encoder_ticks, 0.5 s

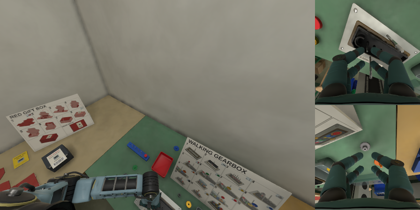R joints 53 92 -123 114 -102 33 -26, 128 -374 53, -22 22 -95, -70 -72 -1, 17, tips 19 -17 131, 19 17 131, -19 17 131, -19 -17 131. L joints 16 31 -75 113 -151 89 -10, 209 66 59, -12 1 -99, 10 -99 -2, 13, tips 19 15 131, 19 -14 132, -19 -14 131, -19 14 131. Torso joints 831. Base. Camera 134 15 780, 74 15 -65, 20 -98 0
2646,3091,654,3342,885,2424,1754,17,19,-17,131,19,17,131,-19,17,131,-19,-17,131,2226,2400,1194,3331,334,3062,1937,13,19,15,131,19,-14,132,-19,-14,131,-19,14,131,831,0,0,2048

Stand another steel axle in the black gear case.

2646,3091,654,3342,885,2424,1755,18,19,-17,131,19,17,131,-19,17,131,-19,-17,131,2257,2442,1242,3412,399,3123,1936,14,19,15,131,19,-15,132,-19,-15,132,-19,15,131,831,0,0,2048
